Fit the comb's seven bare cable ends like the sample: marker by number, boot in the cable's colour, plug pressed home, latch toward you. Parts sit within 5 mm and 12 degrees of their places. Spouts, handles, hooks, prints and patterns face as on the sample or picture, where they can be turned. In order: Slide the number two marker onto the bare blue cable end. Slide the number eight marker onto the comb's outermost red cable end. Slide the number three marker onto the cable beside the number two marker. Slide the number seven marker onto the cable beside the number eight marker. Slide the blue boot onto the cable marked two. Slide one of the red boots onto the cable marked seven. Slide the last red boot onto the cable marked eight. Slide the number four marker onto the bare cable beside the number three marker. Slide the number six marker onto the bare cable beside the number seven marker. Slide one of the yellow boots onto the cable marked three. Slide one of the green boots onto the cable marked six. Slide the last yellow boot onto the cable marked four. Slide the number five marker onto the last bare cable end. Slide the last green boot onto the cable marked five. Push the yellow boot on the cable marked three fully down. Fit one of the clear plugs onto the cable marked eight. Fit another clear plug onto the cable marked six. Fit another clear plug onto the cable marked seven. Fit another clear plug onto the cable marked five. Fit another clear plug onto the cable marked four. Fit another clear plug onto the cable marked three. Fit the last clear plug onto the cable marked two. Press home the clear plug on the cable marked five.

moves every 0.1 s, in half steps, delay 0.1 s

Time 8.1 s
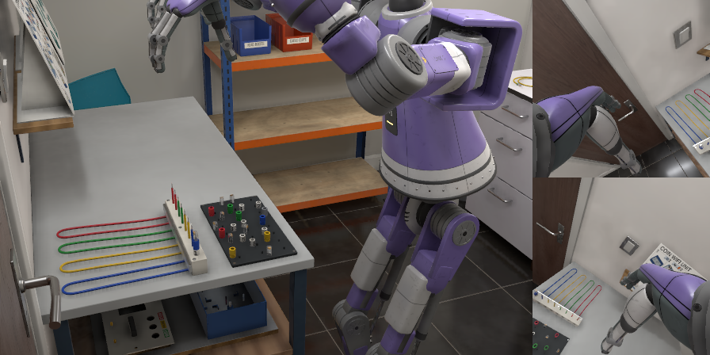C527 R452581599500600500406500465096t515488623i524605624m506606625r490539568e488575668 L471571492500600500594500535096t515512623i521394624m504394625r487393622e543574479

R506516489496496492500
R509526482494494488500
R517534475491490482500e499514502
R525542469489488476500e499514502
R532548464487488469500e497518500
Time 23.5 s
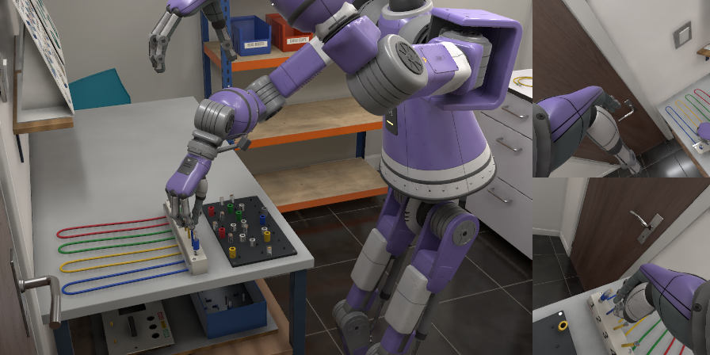C527 R458672539500600500440500420003t515538624i523556625m506555625r490543556e495637629 L471571492500600500594500535096t515512623i521394624m504394625r487393622e543574479

R500534500
R500548500500504500500
R500554500500504500500
R500544500
R499534502
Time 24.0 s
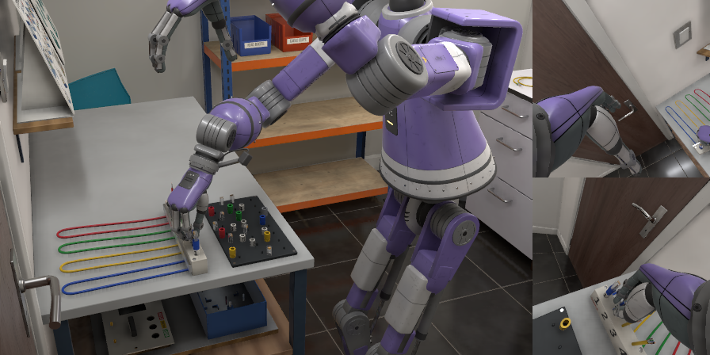C527 R458680539500600499438499421003t515538624i523555625m506555625r490543556e498640629 L471571492500600500594500535096t515512623i521394624m504394625r487393622e543574479

R499520502
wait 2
R500506500t501509497m500496498
R500504500t500503499i500498499m500499499
R500500500t500499500i500501500m500501500
R500496500t500499500i500502500m500501500
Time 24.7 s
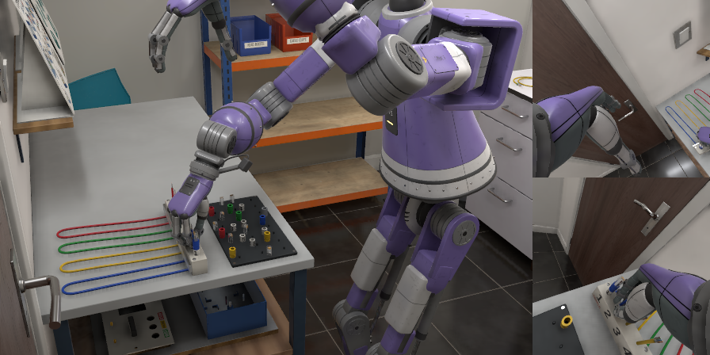C527 R458684539500600500438500421003t515538624i523556625m506555625r490543556e499641628 L471571492500600500594500535096t515512623i521394624m504394625r487393622e543574479

R499482502t500498500i500502500m500502500
R500462500t500498500i500502500m500502500
R504436501t500495500i500505500m500505500r500499502
R515424504500494500500t500496500i500504500r500499505e477474510
R540450514500472500500r500497506
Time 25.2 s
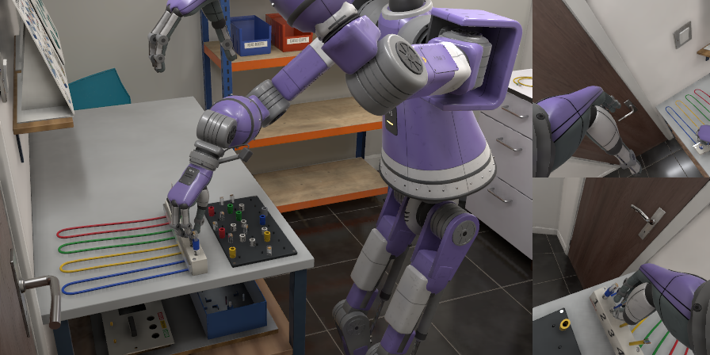C527 R459675539500600499438499421010t514534624i524559625m506559626r490543556e497639629 L471571492500600500594500535096t515512623i521394624m504394625r487393622e543574479

R566486523501448498500r500498506
R581512527501436498500r500499505
R578524524500436500500r500500504
R576534523500436500500
R572534522501438498500
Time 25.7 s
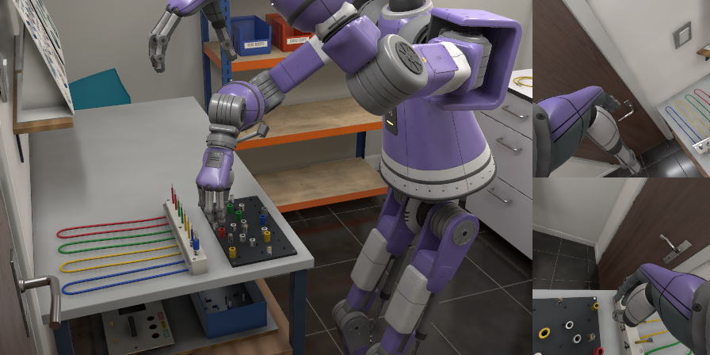C527 R475671545499600500478500402016t515531624i524562625m506562626r490540565e496637640 L471571492500600500594500535096t515512623i521394624m504394625r487393622e543574479

R559530519500450497500
R541520513500464497500
R523512506501480498500
R506504502500494500500
hold
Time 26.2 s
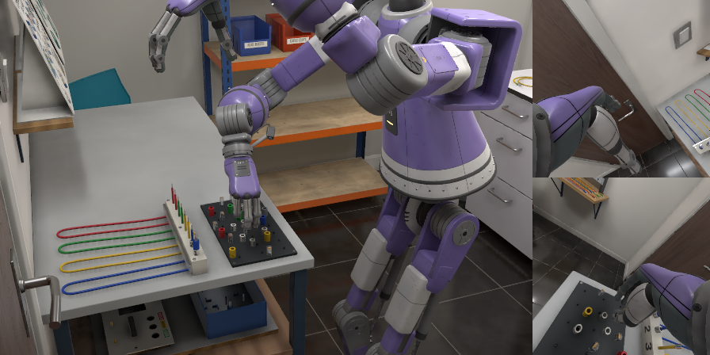C527 R488678549500600500518500402016t515531624i524562625m506562626r490540566e497637644 L471571492500600500594500535096t515512623i521394624m504394625r487393622e543574479

hold
R500516503
R502534507500502500500
R504546511
R504550511
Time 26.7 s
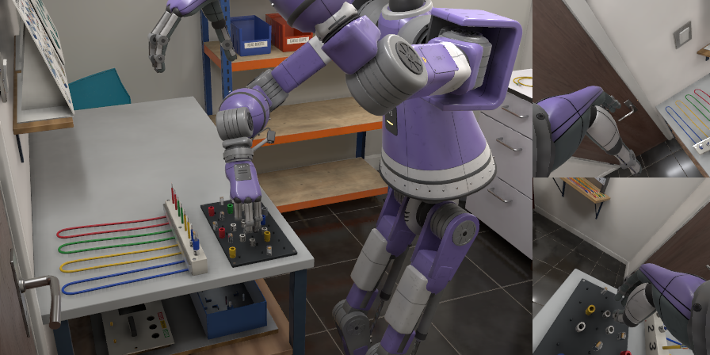C527 R489680550500600500519500402016t515531624i524562625m506562626r490540566e498638645 L471571492500600500594500535096t515512623i521394624m504394625r487393622e543574479

R502542507
R500528503t500502500i500498500m501497499
R500512500t500504500i500495500m501494499
Rm500495500
Rt500504500i500495500m500496500
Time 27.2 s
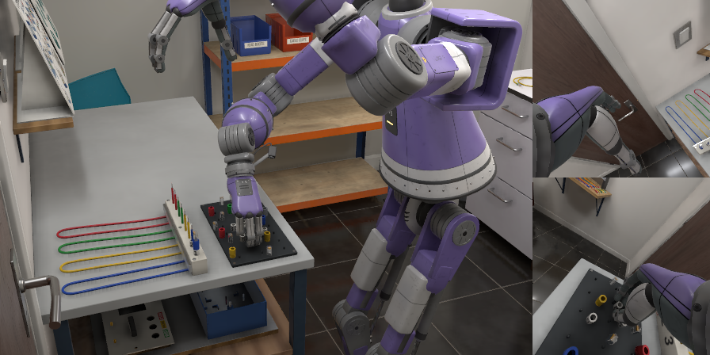C527 R489690552500600500518500402012t515533624i524560625m507559625r490540566e501641646 L471571492500600500594500535096t515512623i521394624m504394625r487393622e543574479

Rt500504500i500495500m500495500
Rt500502500i499500500m500495500
Rt501501500i499498500m500499500
Rt501506498i499496498m500499498r500500499
R500498500r500500497
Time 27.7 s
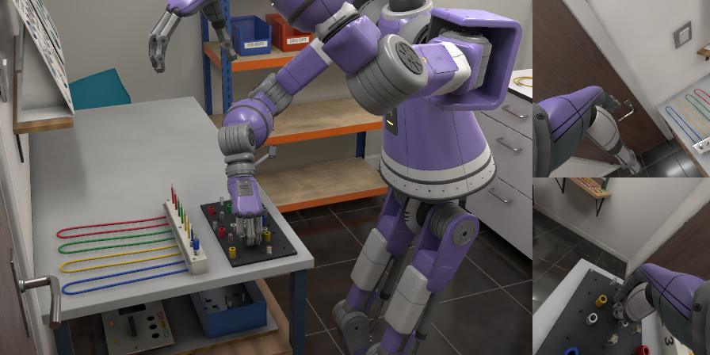C527 R489690551500600500518500402006t515535625i524557626m506554626r490540566e501641646 L471571492500600500594500535096t515512623i521394624m504394625r487393622e543574479

R500480500
R496458502500504500500m499498499r500500497
R477438515500522500500r500500497
R458428533500542500500
R437440549500554500500
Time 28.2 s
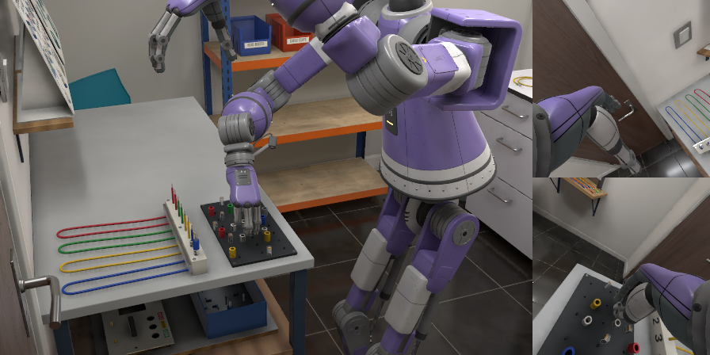C527 R488682553500600500511500401004t515536624i524556625m506555625r490540562e499639648 L471571492500600500594500535096t515512623i521394624m504394625r487393622e543574479

R421460560500556500500t501507498i499496499m500498499r500501498
R414472565501554498500m500497499r500501498
R414474565500554500500t501505499m500498500r500501498
R412476568500554500500r500501499
R413482566500554500500
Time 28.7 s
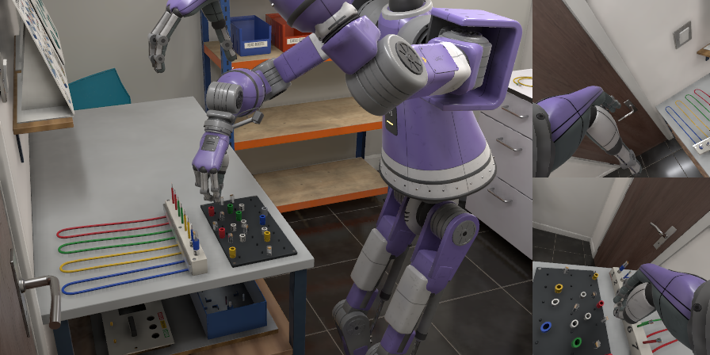C527 R469671566500600500466500406004t515537624i524556626m506555625r490541559e500634660 L471571492500600501594500535096t515512623i521394624m504394625r487393622e543574479

R414492565502552501500t501506498
R416498563502550501500t501507498m500498499r500501499
R433502551500540500500t501508497i499495498m500497498
R454502535500526500500r500501498
R479502516502512501500
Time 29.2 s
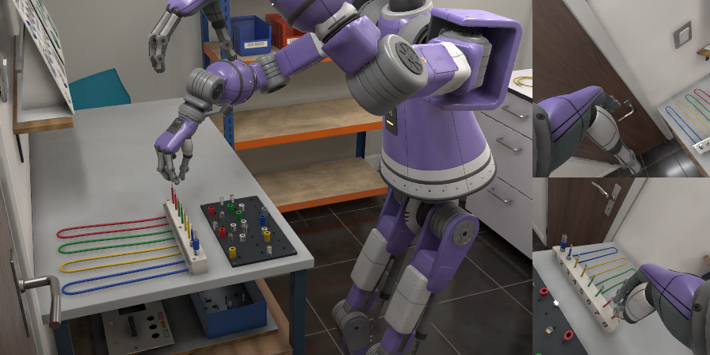C527 R444668585501600499424500435003t514537624i524556626m506554625r490543558e500631665 L471571492500600500594500535096t515512623i521394624m504394625r487393622e543574479

R493500505m500498499
R500500500
hold
Rt501509497m500497498
R500504497t501510497i499494498m500496498
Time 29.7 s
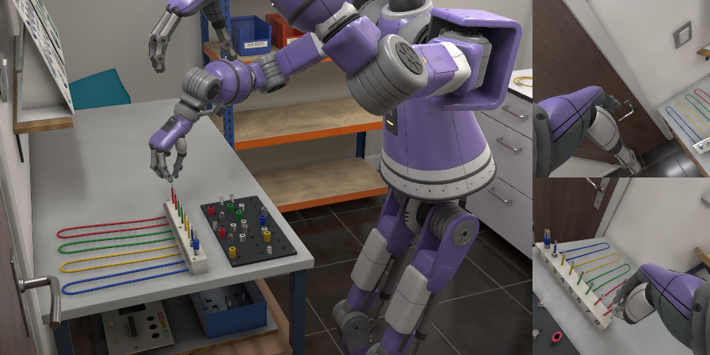C527 R441668587500600500420500439003t514537624i524556625m506555625r490543556e500631665 L471571492500600500594500535096t515512623i521394624m504394625r487393622e543574479

R500506497
R501510498t501510497
R500510500
R500512500
R500512500
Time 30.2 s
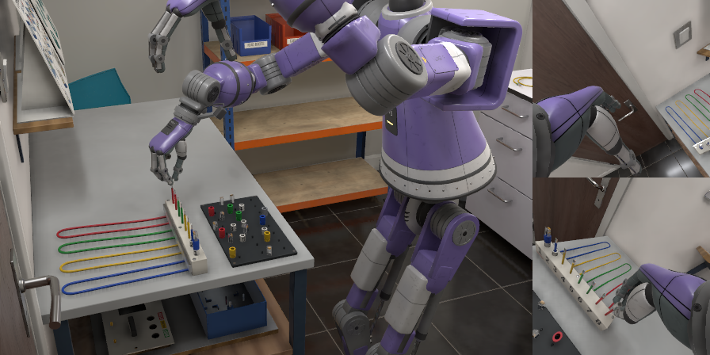C527 R441670587500600500420500439002t514538624i525556625m506555624r490543556e500632664 L471571492500600500594500535096t515512623i521394624m504394625r487393622e543574479

R500510500
hold
hold
hold
R500518500500512500500
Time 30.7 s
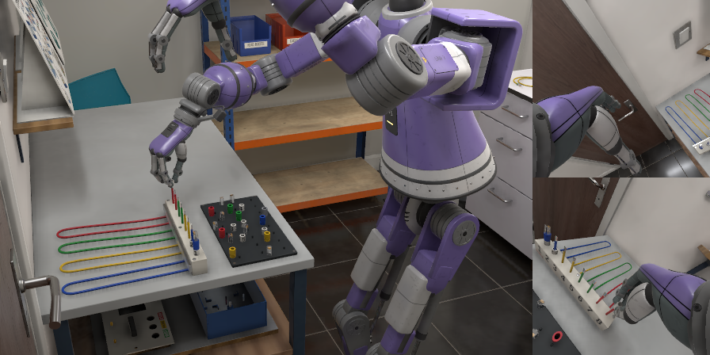C527 R441671587500600500420500439002t513538623i525556625m506554624r490543556e501632664 L471571492500600500594500535096t515512623i521394624m504394625r487393622e543574479

R500536500500524500500t503510497i498493498e509516492
R501550498500530500500
R500552500500528500500
R500544500500518500500
R500532500
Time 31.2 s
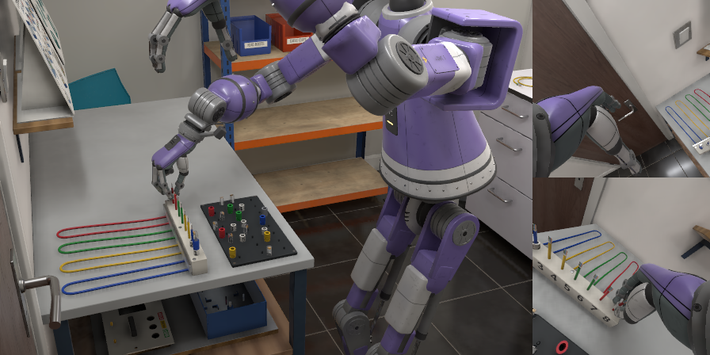C527 R441681587500600500410500457002t513538624i524555626m506554624r490543556e503637661 L471571492500600500594500535096t515512623i521394624m504394625r487393622e543574479

R500520500
hold
R500506500
hold
Rt503508497i498495498m500498499
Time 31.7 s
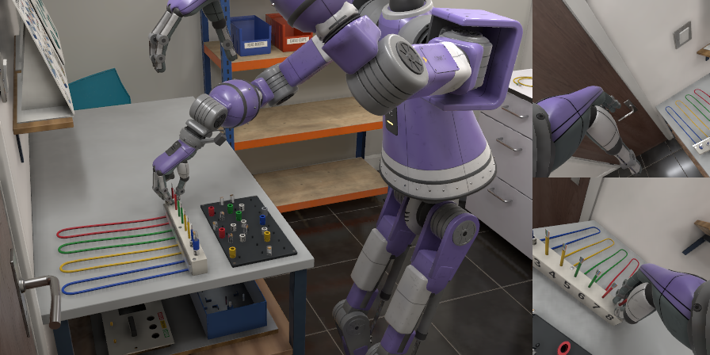C527 R441683587499600500409499458002t513538624i524555625m506554624r490543556e504638661 L471571492500600500594500535096t515512623i521394624m504394625r487393622e543574479

R500504500t501503499i499498499m500499500
R500502500t500499500i500501500m500501500
R500500500t500499500i500501500m500501500
R500496500t500498500i500502500m500502500
R500480500t500498500i500502500m500503500
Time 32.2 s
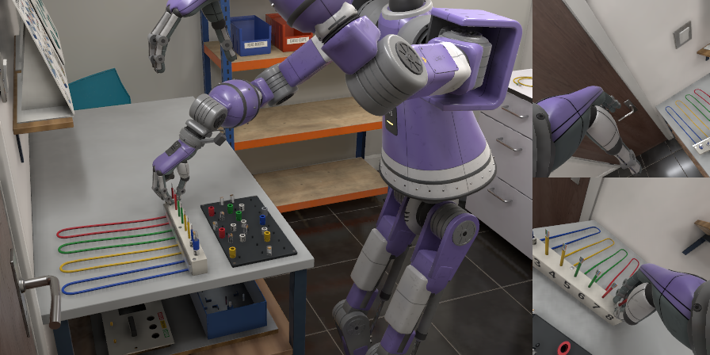C527 R441683587500600500409500458005t513536624i524556626m506555624r490543556e504638661 L471571492500600500594500535096t515512623i521394624m504394625r487393622e543574479

R501460498t500496500i500504500m500505500
R507436495500496500500t500498500
R519428489500488500500t501498501i500504500m500503501r500498504
R540450476500466500500m500502501r500499505
R560484464501444498500r500499505
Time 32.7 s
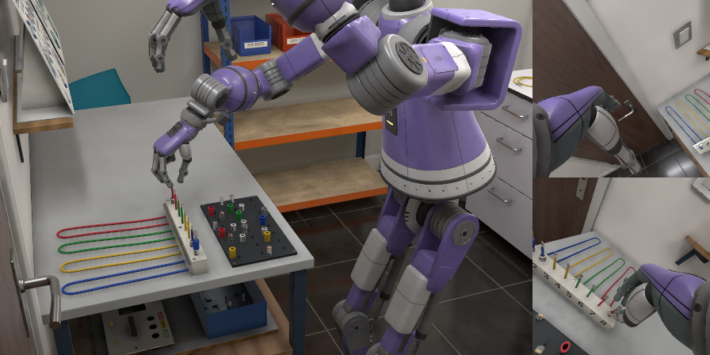C527 R443671585499600500411499455013t513532624i524561626m506560624r490543557e502635662 L471571492500600500594500535096t515512623i521394624m504394625r487393622e543574479

R570504458501436498500t501499500m500501500r500499505
R570512458500434500500r500499505
R568520457498434499500i499500500m500501500r500499504
R567526459498434499500
R565530460498432499500
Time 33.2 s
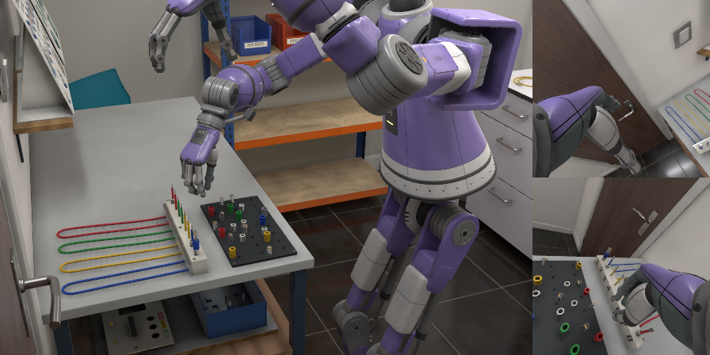C527 R461671575499600500450500414016t514531624i524562626m506562625r490541565e501633664 L471571492500600500594500535096t515512623i521394624m504394625r487393622e543574479

R564530462500434500500
R551524469500448500500
R537518476500460500500
R521510486500478497500
R508504496
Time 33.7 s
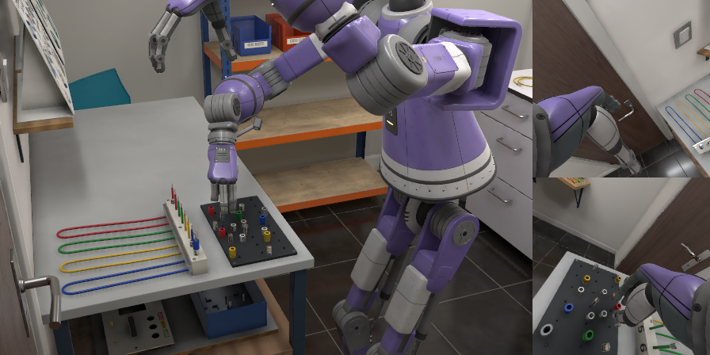C527 R477678566499600500503500400017t515531624i523563626m506562625r490540566e500634659 L471571492500600500594500535096t515512623i521394624m504394625r487393622e543574479

R500500500500500500500
R500500500
hold
R502504501
R502516504
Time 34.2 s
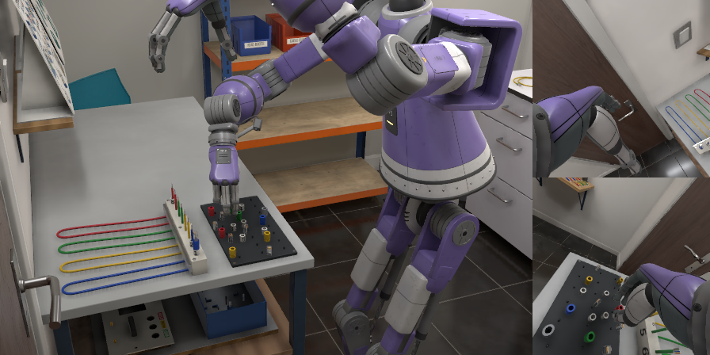C527 R477678566500600500504500400017t515531624i523563626m506562625r490540566e500634659 L471571492500600500594500535096t515512623i521394624m504394625r487393622e543574479

R502532507
R502544510
R502548510
R502542507
R502528501t500503500i500497500m500497500
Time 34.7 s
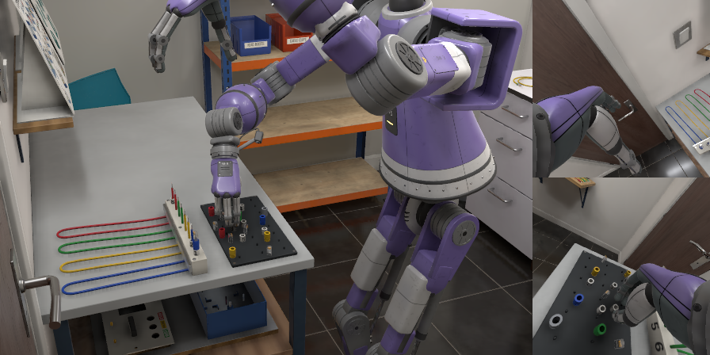C527 R478688568500600500504500400017t515531624i523563626m506562625r490540566e502637660 L471571492500600500594500535096t515512623i521394624m504394625r487393622e543574479

R500514500t500506500i500494500m500495500
R500504500
Rt500505500i500494500m500495500
Rt500505500i500494500m500495500
Rt501500500i500497500m500497500
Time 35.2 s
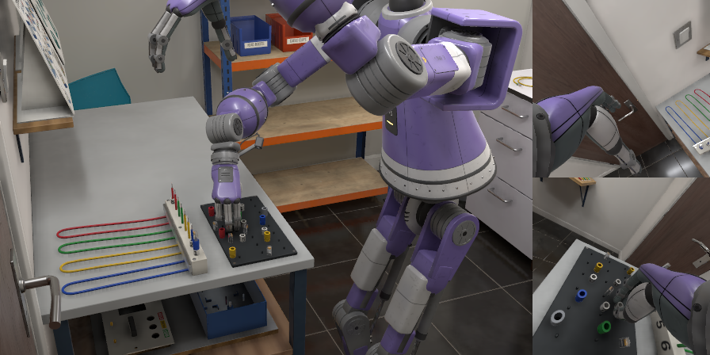C527 R478691568500600500504500400006t515536625i524556626m506557626r490540566e503638659 L471571492500600500594500535096t515512623i521394624m504394625r487393622e543574479

Rt501505498i500498499m500499499
Rt501510496i499497498m500498498r500500497
R500498500t501511496
R500482500i499495498m500496498r500500497
R500464500500504500500t501508498i499494498m500495498r500500497
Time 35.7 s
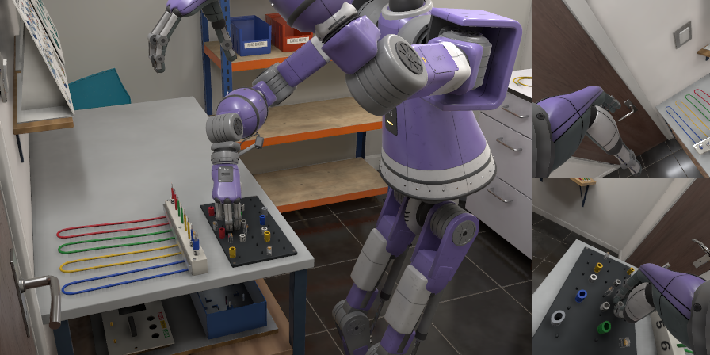C527 R478690568500600500504500400003t515538624i524556626m506557625r490540563e503638659 L471571492500600500594500535096t515512623i521394624m504394625r487393622e543574479

R497452497500526500500
R491450492500550500500r500500497
R484452485500564500500
R479458478500568500500r500501497
R470464473500570500500
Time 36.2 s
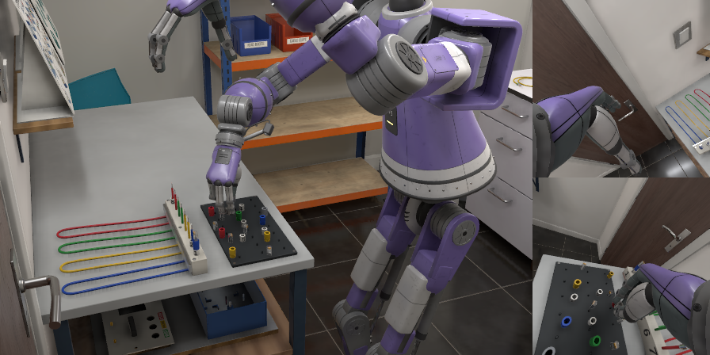C527 R476678565500600500466500406003t515538624i524555626m506556625r490541559e503638660 L471571492500600500594500535096t515512623i521394624m504394625r487393622e543574479

R467470471500566500500
R467474468500566500500r500501498e493520432
R465476467500568500500e490516423
R464482465500568500500
R464486465500566500500
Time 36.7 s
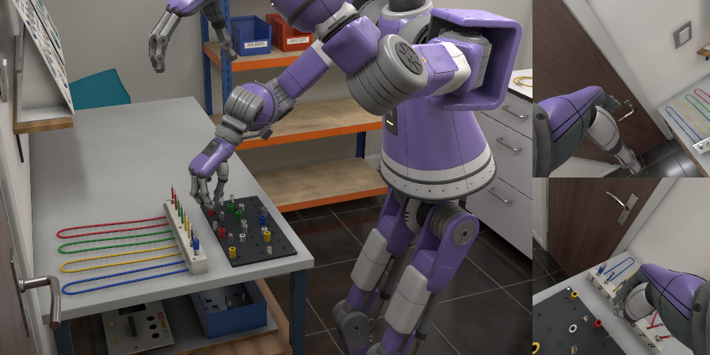C527 R468671558500600500420500440003t515538624i524555626m506556625r490542556e503643644 L471571492500600500594500535096t515512623i521394624m504394625r487393622e543574479

R462490464502566501500
R462496464502564501500
R465500467502554501500
R471502472502542501500
R484502485500522500500
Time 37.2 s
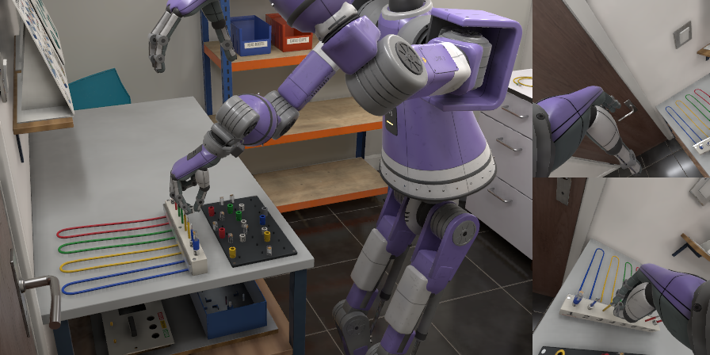C527 R457668548500600500400500498003t515538624i524555626m506556625r490542556e503644619 L471571492500600500594500535096t515512623i521394624m504394625r487393622e543574479

hold
hold
hold
R501504498t502511497i498494498m500495498r500501500
R501508498t502512496i498493497
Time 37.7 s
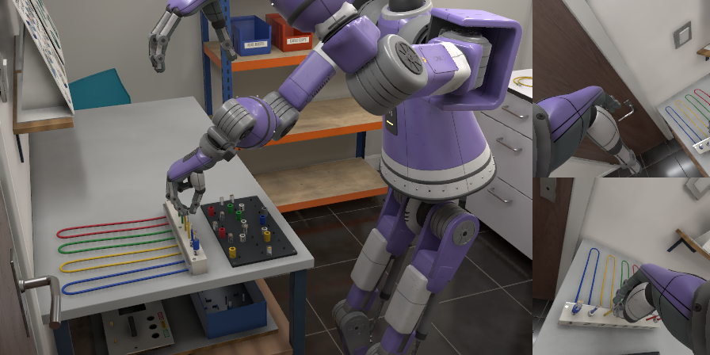C527 R456669547500600500400500505003t515538624i524555626m506556625r490542556e503643615 L471571492500600500594500535096t515512623i521394624m504394625r487393622e543574479

R500510500m499494497
R500510500t502512496
R500510500
R500512500
R499510502
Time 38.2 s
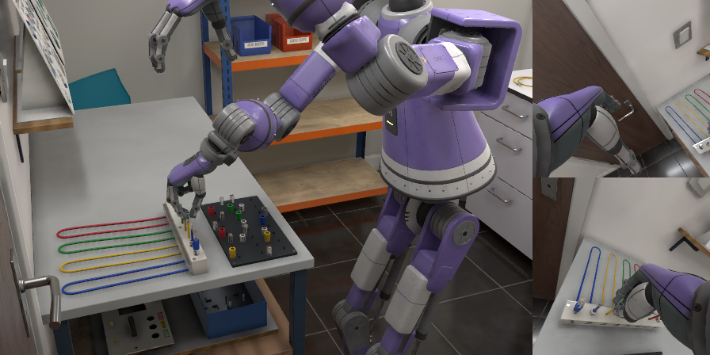C527 R456671546500600500400500504002t515538624i524555625m506556625r490543556e504643615 L471571492500600500594500535096t515512623i521394624m504394625r487393622e543574479

hold
hold
hold
R500508500
R500514500t501509497i499495498m500496498
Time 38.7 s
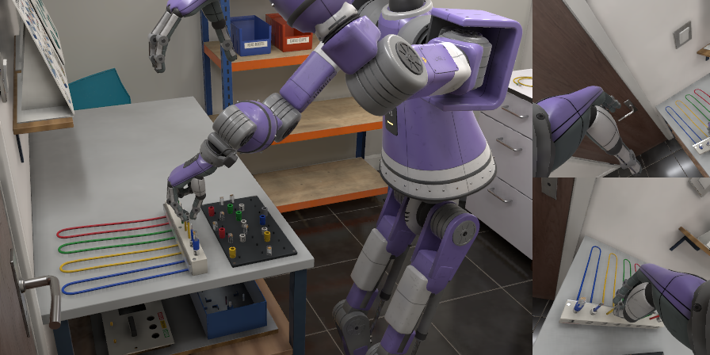C527 R456672546500600500400500504002t515538624i524555625m506555625r490543556e504644615 L471571492500600500594500535096t515512623i521394624m504394625r487393622e543574479

Rt500503499i499498499m500499499
Rt500499500i500501500m500501500
Rt500499500i500501500m500502500
Rt500498500i500502500m500502500
Rt500498500i500503500m500503500
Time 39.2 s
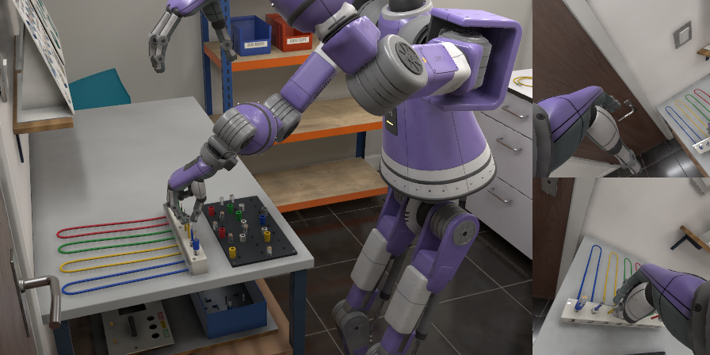C527 R456673546500600500400500504006t515536625i524556625m506557625r490543556e505644615 L471571492500600500594500535096t515512623i521394624m504394625r487393622e543574479

Rt500494500i500506500m500506500r500499501
Ri500506500r500499505
R500500500r500497507
Rm501501501r500498507
R500500500500496500500r500499505e492496507
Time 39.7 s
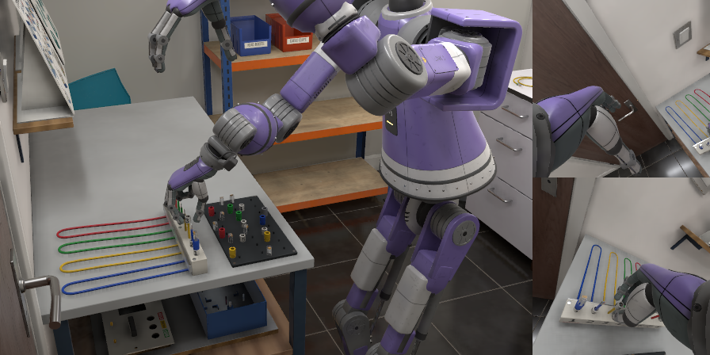C527 R456674547500600500400500504018t514530625i524563625m506563625r490541562e505644615 L471571492500600500594500535096t515512623i521394624m504394625r487393622e543574479

R500500500500472500500e487496528
R499500502500446500500
R499500502500434500500r500500501
R499500502500430500500
R499498502500430500500
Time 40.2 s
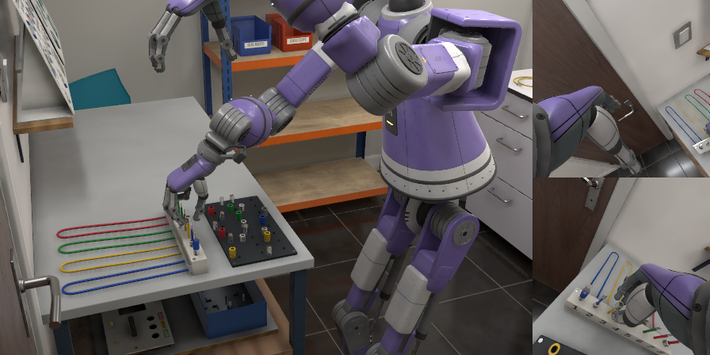C527 R456674547500600500406500465019t515530625i524564625m507563626r490540566e502643624 L471571492500600500594500535096t515512623i521394624m504394625r487393622e543574479

R499498502500432500500
R500498500498432499500
R500500500498438499500t500504500i499497500m500497500e478472534
R499498502497460500500t500506500i499495500m500494500
R499498502498486499500
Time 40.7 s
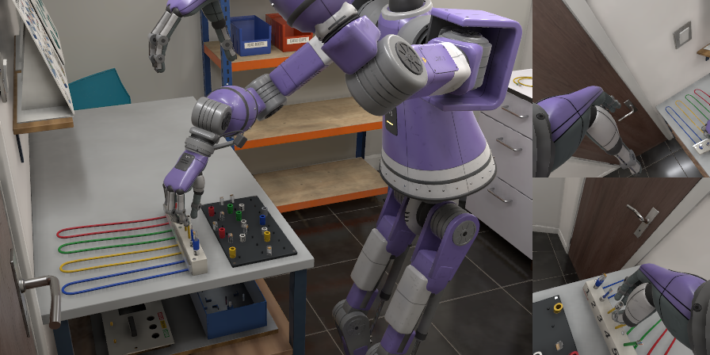C527 R455673547500600500442500418016t515532625i524562625m507562626r490540566e496638635 L471571492500600500594500535096t515512623i521394624m504394625r487393622e543574479

Rt500505500i500495500m500494500
Rt500505500i500495500m500494500
Rt500505500i500495500m500499500
Rt501504498i500498499m499498498
Rt501509496i499497498m499496497r500500498
